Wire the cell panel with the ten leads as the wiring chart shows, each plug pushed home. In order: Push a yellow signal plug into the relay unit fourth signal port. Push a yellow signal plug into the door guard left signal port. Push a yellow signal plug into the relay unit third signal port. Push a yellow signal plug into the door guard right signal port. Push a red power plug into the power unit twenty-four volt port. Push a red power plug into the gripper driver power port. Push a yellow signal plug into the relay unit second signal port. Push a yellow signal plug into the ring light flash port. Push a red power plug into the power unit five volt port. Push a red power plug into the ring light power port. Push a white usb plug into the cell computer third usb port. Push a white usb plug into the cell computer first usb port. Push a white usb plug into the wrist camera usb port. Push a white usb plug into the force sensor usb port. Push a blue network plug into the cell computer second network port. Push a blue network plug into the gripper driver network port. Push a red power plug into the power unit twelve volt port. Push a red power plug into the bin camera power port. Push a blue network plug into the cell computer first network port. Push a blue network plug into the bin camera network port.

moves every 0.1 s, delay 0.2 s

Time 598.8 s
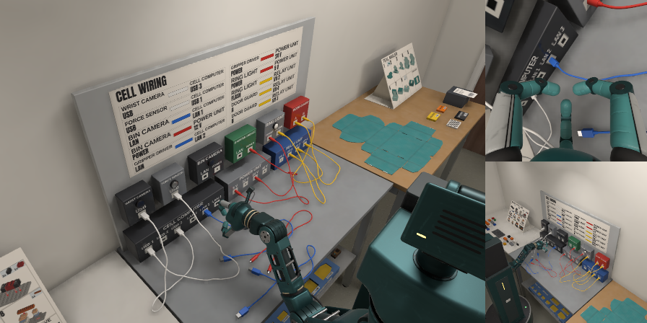C538 R488722451456570556558570458024t500480637i518510637m482510637e548738369

hold
hold
hold
R500497500
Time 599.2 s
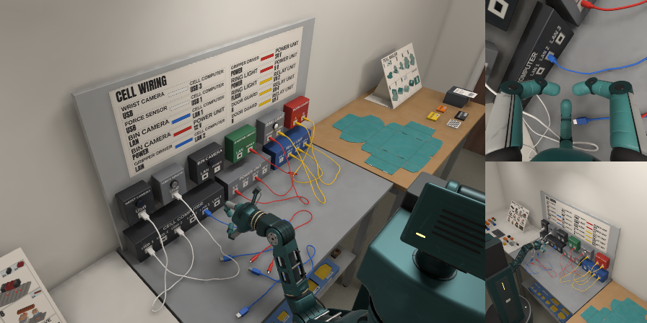C538 R492720448456570556558570458023t500481637i517510637m482510637e550738368

R500491500e500491500
R500482500e500482500
R500477500e499478500
R500477500e499478501
R500480500e500480499
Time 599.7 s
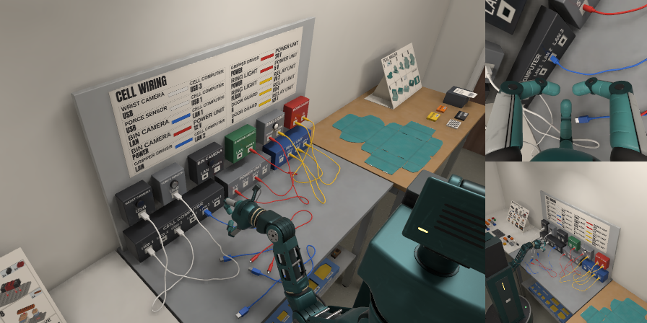C538 R492715448456570556558570458023t500481637i517510637m482510637e549734368

R500487500e501485497
hold
hold
hold
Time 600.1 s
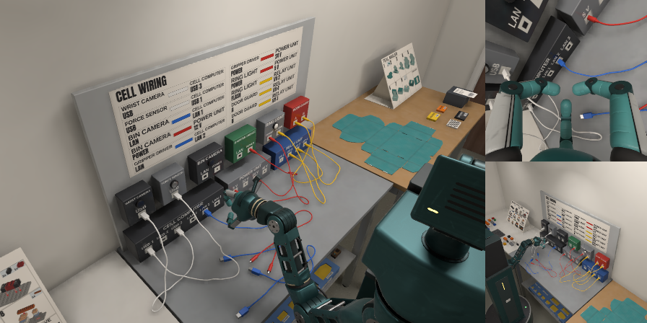C538 R492707448456570556558570458023t500481637i517510637m482510637e550726368

hold
hold
B498500500
B488500499
